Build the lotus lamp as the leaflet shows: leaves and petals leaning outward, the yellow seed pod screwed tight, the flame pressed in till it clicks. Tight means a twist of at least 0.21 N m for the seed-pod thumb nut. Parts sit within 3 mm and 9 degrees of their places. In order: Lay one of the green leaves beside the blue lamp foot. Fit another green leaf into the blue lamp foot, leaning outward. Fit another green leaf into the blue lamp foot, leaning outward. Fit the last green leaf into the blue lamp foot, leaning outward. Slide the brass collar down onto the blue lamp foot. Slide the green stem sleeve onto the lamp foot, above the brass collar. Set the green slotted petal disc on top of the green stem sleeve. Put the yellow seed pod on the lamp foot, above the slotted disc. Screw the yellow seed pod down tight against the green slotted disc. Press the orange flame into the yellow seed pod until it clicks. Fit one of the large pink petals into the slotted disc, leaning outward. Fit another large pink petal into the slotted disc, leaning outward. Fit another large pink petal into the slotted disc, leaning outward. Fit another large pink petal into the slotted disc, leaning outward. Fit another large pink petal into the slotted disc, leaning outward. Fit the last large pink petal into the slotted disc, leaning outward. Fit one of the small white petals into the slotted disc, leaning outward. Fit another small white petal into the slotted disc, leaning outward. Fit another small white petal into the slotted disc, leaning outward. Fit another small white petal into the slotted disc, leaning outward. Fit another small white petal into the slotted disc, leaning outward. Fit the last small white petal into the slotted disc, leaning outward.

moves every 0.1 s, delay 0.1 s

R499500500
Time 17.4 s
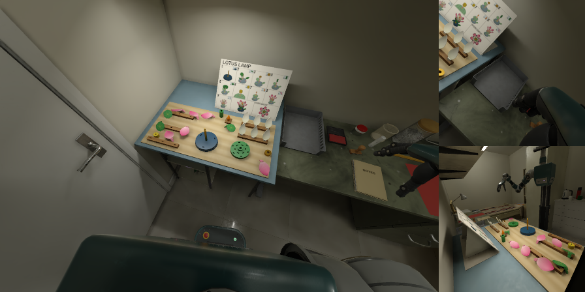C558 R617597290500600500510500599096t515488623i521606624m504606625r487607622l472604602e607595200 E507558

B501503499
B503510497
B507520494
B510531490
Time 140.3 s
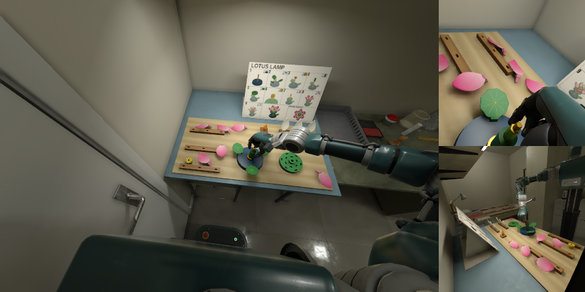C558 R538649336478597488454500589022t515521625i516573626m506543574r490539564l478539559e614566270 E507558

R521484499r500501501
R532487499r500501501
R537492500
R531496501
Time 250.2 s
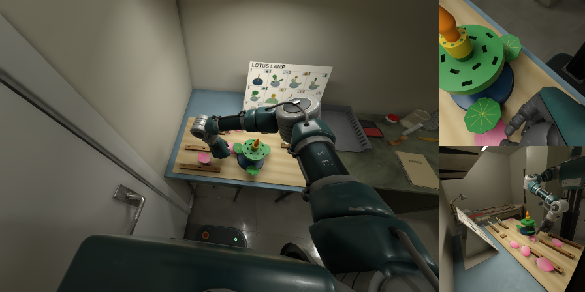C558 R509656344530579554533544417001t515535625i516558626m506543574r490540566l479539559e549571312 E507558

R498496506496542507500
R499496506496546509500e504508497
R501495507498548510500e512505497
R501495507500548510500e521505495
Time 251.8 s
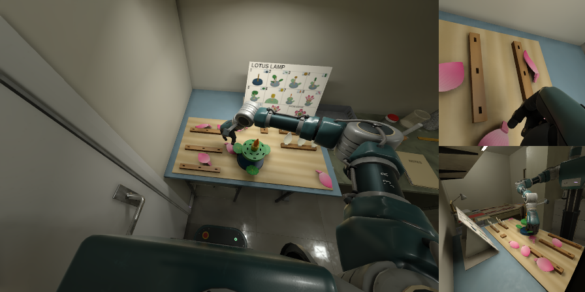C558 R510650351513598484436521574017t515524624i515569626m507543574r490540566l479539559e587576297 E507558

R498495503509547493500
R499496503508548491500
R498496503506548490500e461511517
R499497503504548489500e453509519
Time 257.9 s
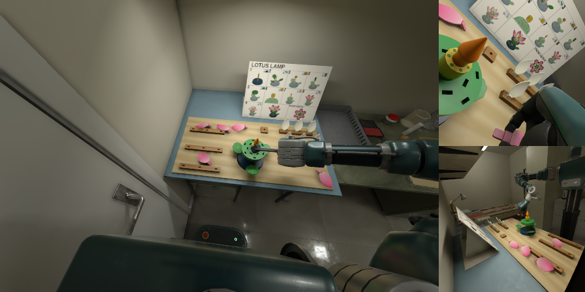C558 R565641321525597491528502596003t516533624i516559625m507545563r490543556l478542551e614555271 E507558

R507544495e497526498
R503533498e498521498
R501521498e499516496
R500512499t501514496i502487496
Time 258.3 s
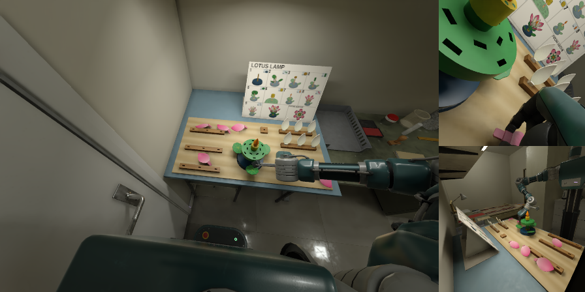C558 R569661319525597492526502597003t516533624i516559625m507545563r490543556l478542551e614567270 E507558

R499506499t500508498i501492498l500500499
Rt500506498i501493498
Rt501506498
Rl501500501
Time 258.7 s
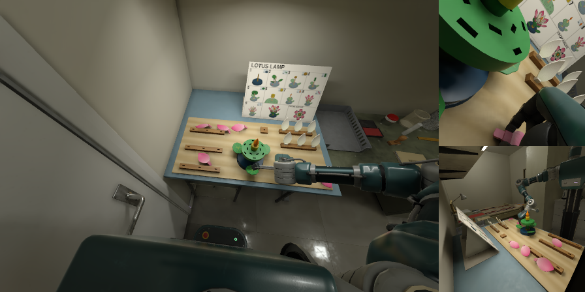C558 R569664319524597492526501596004t516533624i516560626m507545563r490543556l478542551e613570270 E507558

Rt501507498m500500501r500500501
hold
Rt501506499i501494499
Rt500502500i500498500m500500499r500500499
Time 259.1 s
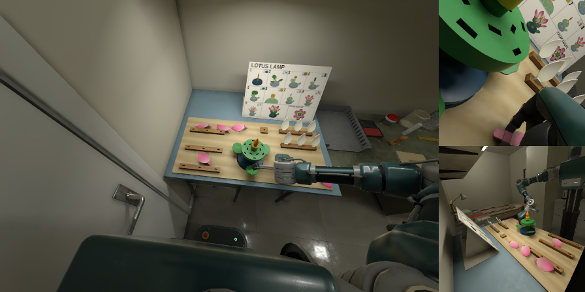C558 R569664319524597492526501596004t516533624i516560626m507545563r490543557l478542551e613570270 E507558

Rt500499500i500501500
Rt500498500
Ri500502499
Rt500498500i499502500
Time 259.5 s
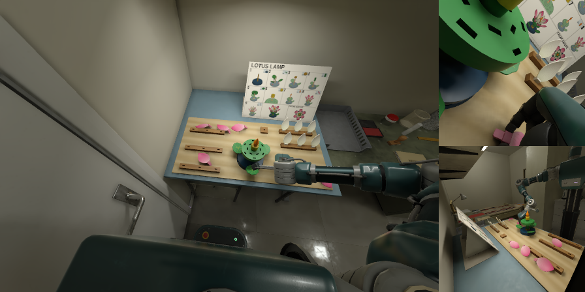C558 R569664319524597492526501596007t516531624i516561626m507545562r490543556l478542551e613570270 E507558

Rt500495500i499507500m500500502r500499501l500499501
Rm500500504r500497503l500498504
Rm499499508r500498506l500499503
Rm499500505l500499502
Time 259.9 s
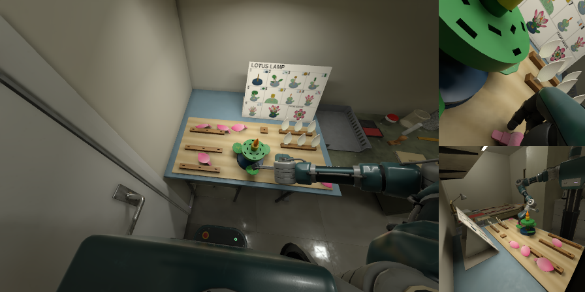C558 R569664319524597492526501596015t516526624i515568626m507544565r490540558l478540554e613570270 E507558

R499499499m500500502r500500503l500500502
Rt499500500m500500502r500500502
R499498500m500500502r500500502
R498495500m500500502r500500502l500500502
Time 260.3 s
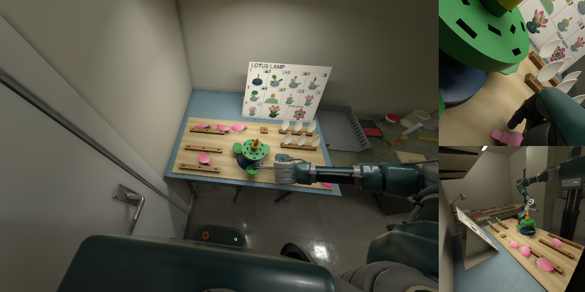C558 R569664319524597492526501596015t515526624i515569626m506544570r490540563l478540556e613570270 E507558

R497489500m500500502r500500502
R495477500m500500502r500500502
R495465500m500500502l501499502
R496458500m500500502e507480492
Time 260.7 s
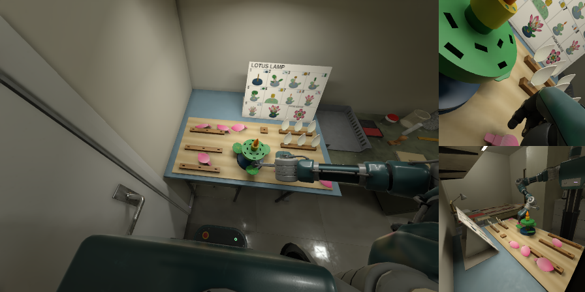C558 R568657319524597492526501597015t515526624i515569626m506543572r490540565l478540558e614568269 E507558

R497457500
R497465500
R498477500
R499489500
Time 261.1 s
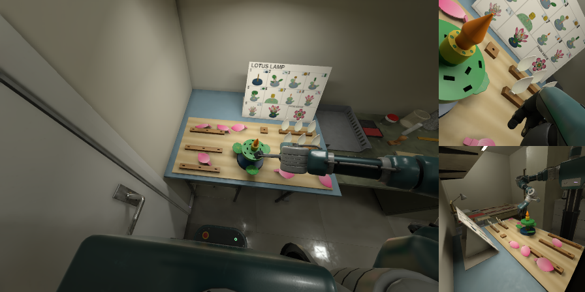C558 R567641320524597493526501597015t515526624i515569626m507543574r490540566l479539559e617560266 E507558

hold
R499499499
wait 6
R498502499
R498508499e500507500
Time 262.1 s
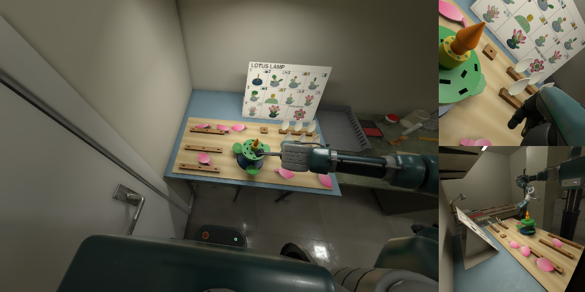C558 R567640320524597492526501597015t515526624i515569626m507543574r490540566l479539559e617559265 E507558

R499516499e500515500
R499523500e501522499
R499526499e500525499
R499523499e500522499
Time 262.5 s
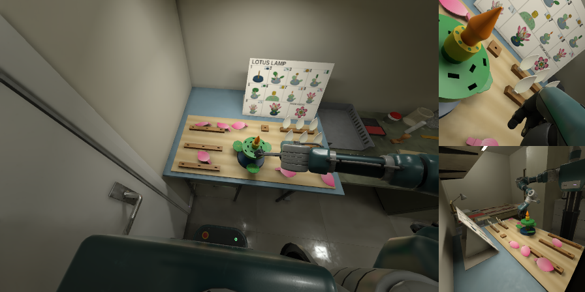C558 R567640320524597492526501597015t515526624i515569626m507543574r490540566l479539559e617559266 E507558

R499518499e501519499
R499514499e501518497
R499508499e502511497
Re501503498
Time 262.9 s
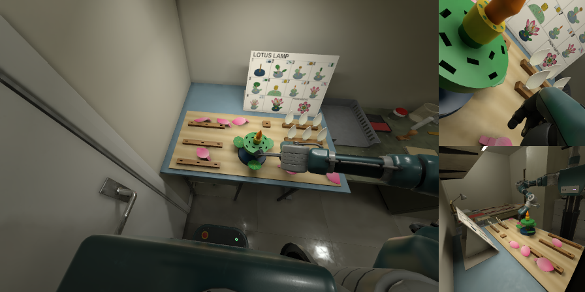C558 R567641320524597492526501597015t515526624i515569626m507543574r490540566l479539559e617560265 E507558

hold
hold
hold
hold
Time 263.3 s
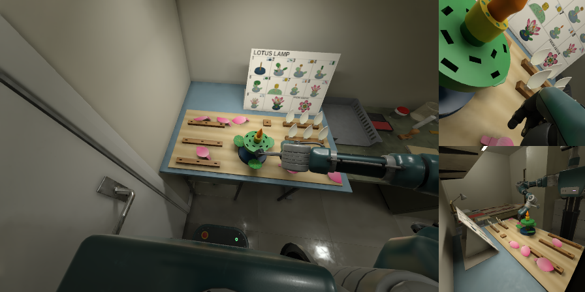C558 R567640320524597492526501597015t515526624i515569626m507543574r490540566l479539559e617559265 E507558

Re502508494
Re503516489
Re502521487
Re502520487
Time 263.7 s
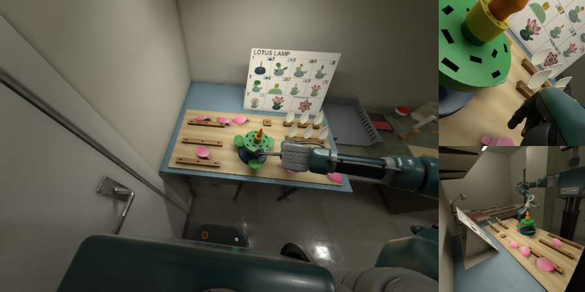C558 R567640320524597492526501597015t515526624i515569626m507543574r490540566l479539559e618562263 E507558

Re502519487
Re501519487
Re500520487
Re499519488
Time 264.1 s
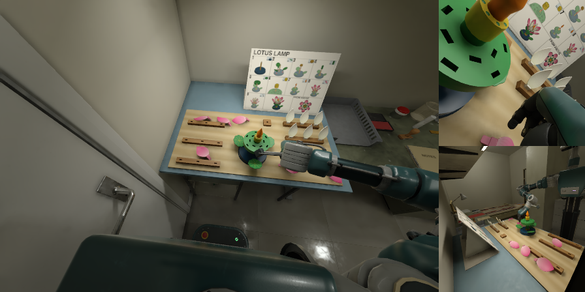C558 R567639320524597492526501597015t515526624i515569626m507543574r490540566l479539559e618571259 E507558

Re498519488
Re498519488
Re497519488
Re496520488
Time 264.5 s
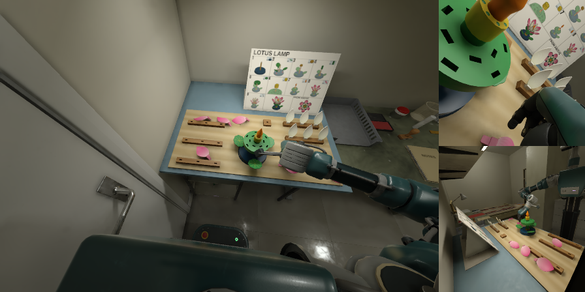C558 R567639320524597492526501597015t515526624i515569626m507543574r490540566l479539560e617579254 E507558

Re495521487
R499500499e494521488
Re493522487
Re491523487
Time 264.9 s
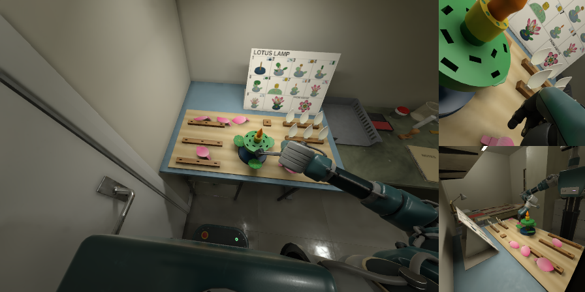C558 R567639320524597492526501597015t515526624i515569626m507543574r490540566l479539559e615588249 E507558

Re489524487
Re487526486
R499500499e484527486
R499500498e482527486
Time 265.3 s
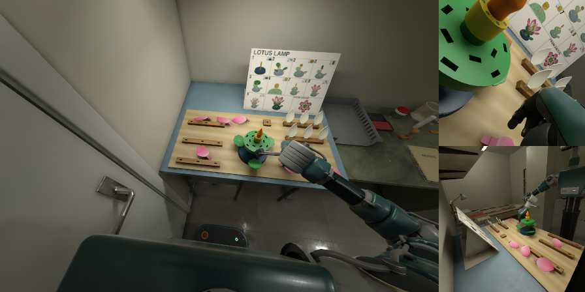C558 R567639320524597493526501597015t515526624i515569626m507543574r490540566l479539560e610599244 E507558

Re479529486
Re475530486
Re473529488
R500500499500500501500t500498500i500501500e476524487
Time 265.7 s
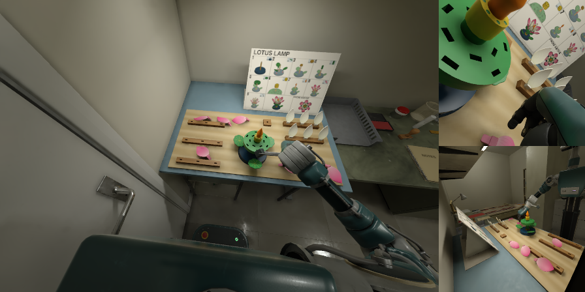C558 R567639320524597493526501597015t515526624i515569626m507543574r490540566l479539560e601612238 E507558

R504499497501500506500e489510483
R511498496504501514500
R519498493508501525500
R524497491510500534500
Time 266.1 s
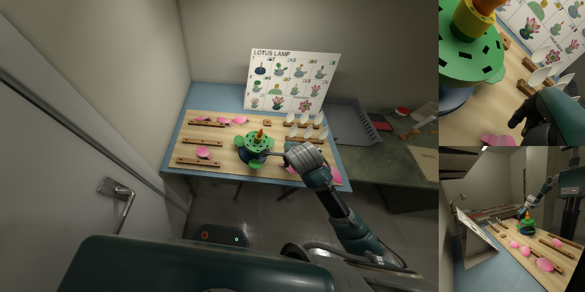C558 R569639319514599495526501597017t515524624i515570626m507543574r490540566l479539560e597617230 E507558

R527496491512500539500e502485441
R527497492513500540500e487498452
R524502493511501534500e483505468
R519505494509501526500
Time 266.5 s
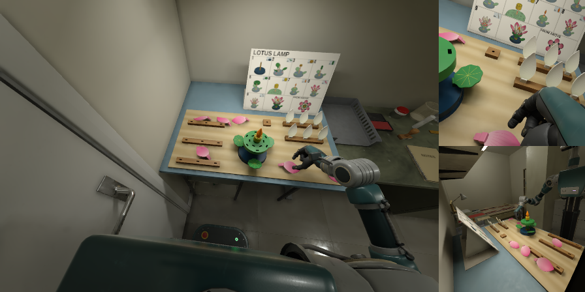C558 R578638317461591510525501597018t515524624i515570626m507543574r490540566l479539560e597612208 E507558

R510507497505501516500
R504506498502500507500
R500503500501500502500
hold
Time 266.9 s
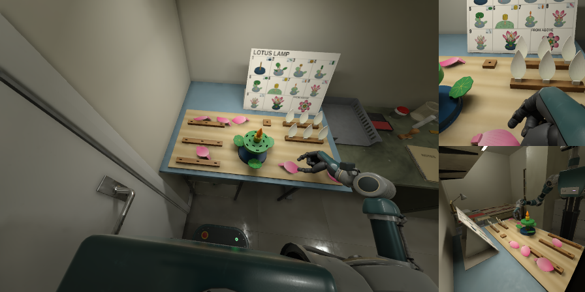C558 R583640316439577517526499596018t515524624i515570626m507543574r490540566l479539560e593614203 E507558

hold
hold
R492502501
R485504503500499500500
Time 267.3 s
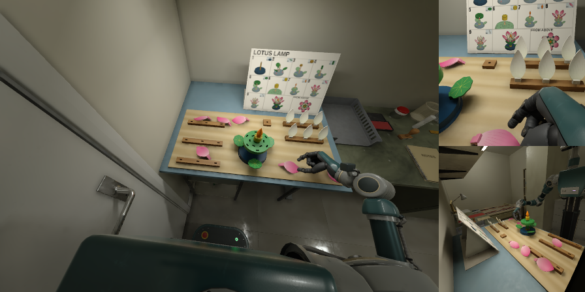C558 R583640316438577518527499596018t515524624i515570626m507543574r490540566l479539560e593614203 E507558

R478507504500498500500
R474510505500498500500
R476513505
R483512504
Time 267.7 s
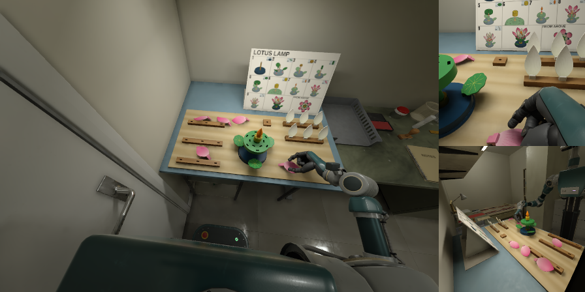C558 R574644318438577516524499597018t515524624i515570626m507543574r490540566l479539560e591616204 E507558

R490509502
R494505501
R497502500
hold
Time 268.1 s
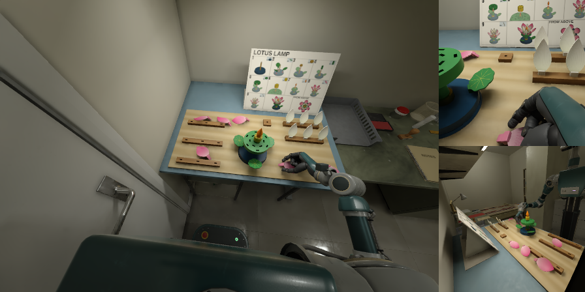C558 R570648319438577516524499597018t515524624i515570626m507543574r490540566l479539560e588619205 E507558

hold
Rt500505500i500493500
hold
Rt500505500i500493500
Rt500505500i501493500
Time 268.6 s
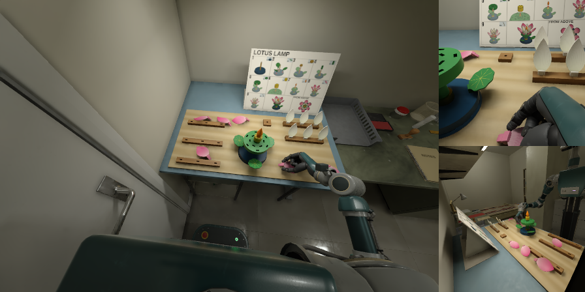C558 R570648319438577516524499597010t515528624i515564626m507543574r490540566l479539560e588619205 E507558

Ri501493500
Rt500504500i501492500
Rt500504499i501494498
Rt501511497i502488495m500500498r500501498l500501498
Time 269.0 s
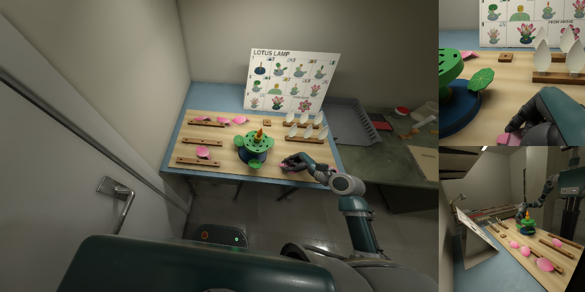C558 R570648319438577516524499597006t515530625i516559627m506543574r490540566l479539560e588619205 E507558

Rt502518494i503483492m500500497r500500497l501500497
Rt501513496i502489496m500500497l501500497
Rt501508498i501493498m500500497r500500497l501500498
Rt501507498m500500497r500500497l500500498
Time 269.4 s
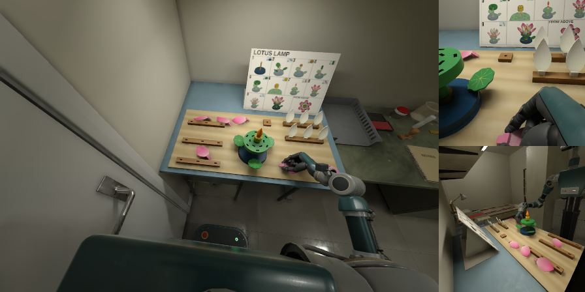C558 R570648319438577516524499597004t515532624i516558626m507544571r490540563l479539556e588619205 E507558

Rm500500497l500500498
Rm500500497r500500497l500500498
hold
R499497499m500500497r499501498l500501498
R499492499
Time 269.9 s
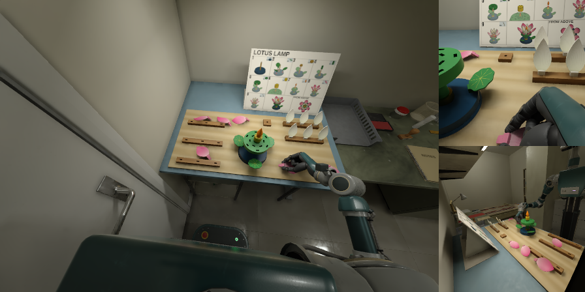C558 R570648319438577516524499597005t515532624i516559626m507544567r491540559l479540554e588619205 E507558

R498482501499499499500
R495472503499497497500m500501498r500501499l500501499
R489464509498493491500t501508498i502491497
R482460515497488483500r500501499
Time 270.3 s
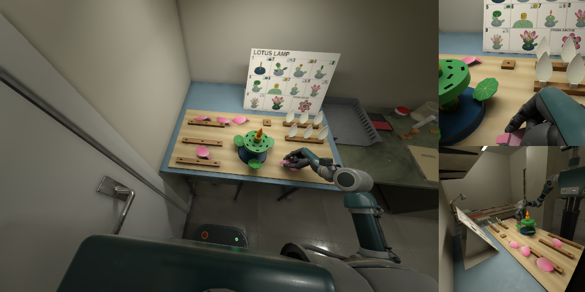C558 R569639320440579514521499598005t515532624i516559626m507544564r490541558l478541552e591617207 E507558

R476460521497483476500t501510497i502489496r500501499
R473464524498481472500t501512497i501488496e526482567
R471467524499480470500t501510497i501490496r500501499l500501499e507493574
R468466525502478468500t501508498i501492497m500500499e496494578
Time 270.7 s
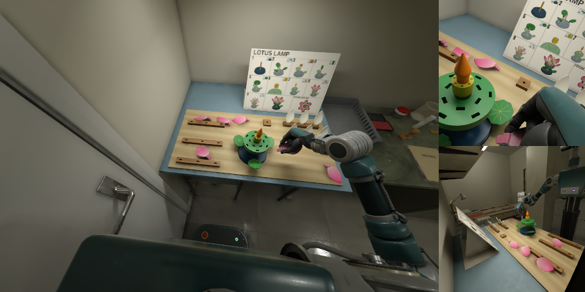C558 R560624328471596499496500600005t515532624i516558626m507545563r490542557l478541552e604609229 E507558

R467466525505477467500t501507498i501493498e492488575
R471474521506479471500
R476487515506483478500m500500501
R485503509504489486500
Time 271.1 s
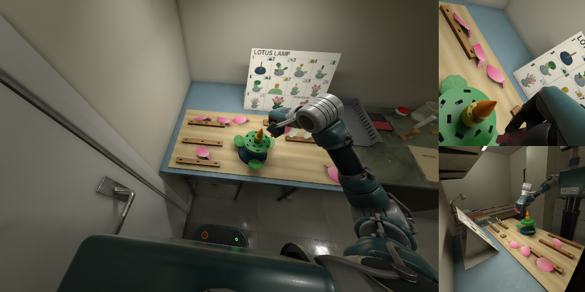C558 R550613337515599503466502594005t515532624i516559626m507545563r490543556l478542551e601605259 E507558

R492513504503494493500
R496515501502498497500
R498512500
R498506500
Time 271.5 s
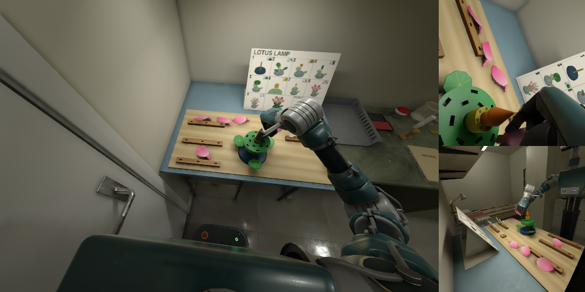C558 R547617340525596509459503591005t515532624i516559626m507545563r490543556l478542551e598606263 E507558

hold
hold
R499500499
R498501500500503499500
R497502501501505498500
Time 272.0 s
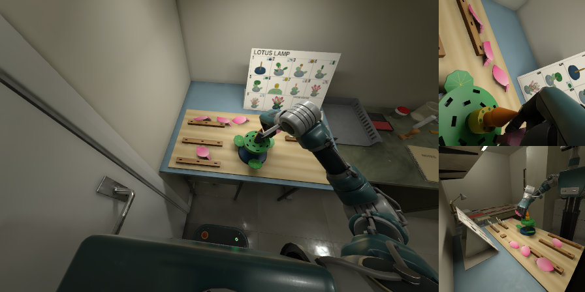C558 R547619340525596509459502591005t515532624i516559626m507545564r490543556l478542551e598606262 E507558

R497502501501504498500
R499503500
R499504499
R499505499
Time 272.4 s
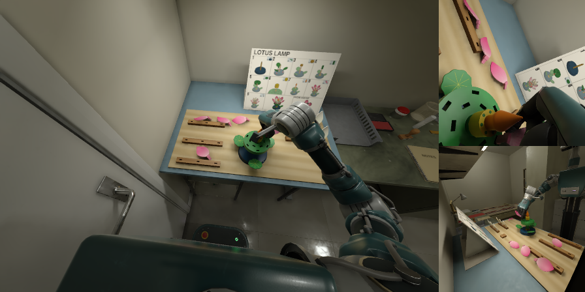C558 R547620340527596508464503593005t515532624i516559626m507545564r490543556l478542551e597607263 E507558

hold
hold
hold
R499502499t500505499i501493498r500500501l501499501
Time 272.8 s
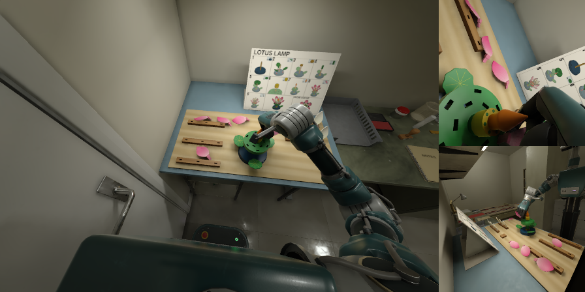C558 R547621340527596508464503593005t515532624i516559626m507545564r490543556l478542551e597608262 E507558

R499505499t500503499i501494498m500500502r500500502l501499502
R499507499i501495498m500499503r500499502l501499502
R499507499r500499502l500499502
Rm500500502r500499502l500499502
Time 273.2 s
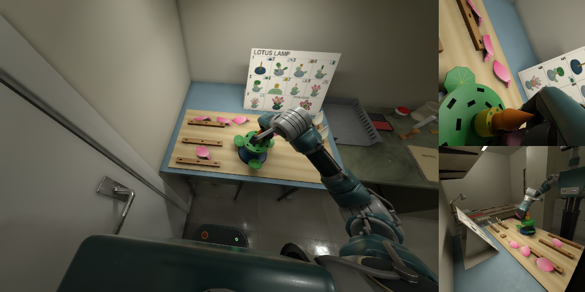C558 R547623340527596508464503593006t515531624i516558625m507544566r490542558l479541553e597608261 E507558

hold
hold
Rt500502500i500498500
Rt500501500i500501500m500500499r500500499l500500499
Rt500499500
